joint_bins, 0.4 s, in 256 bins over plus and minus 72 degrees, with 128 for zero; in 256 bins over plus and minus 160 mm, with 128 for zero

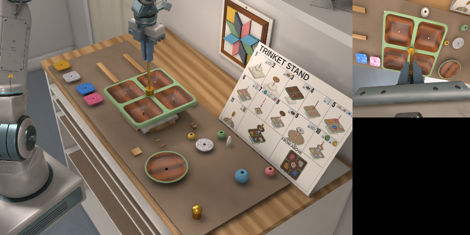R joints -35 26 -51 96 22 68 158, 552 -28 255, 0 0 -100, 1 -100 0, 7. Torso joints 564. Base. Camera -283 -844 995, 58 49 -65, 64 -77 0

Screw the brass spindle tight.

128 127 128 129 128 127 128 52 128 128 128 128
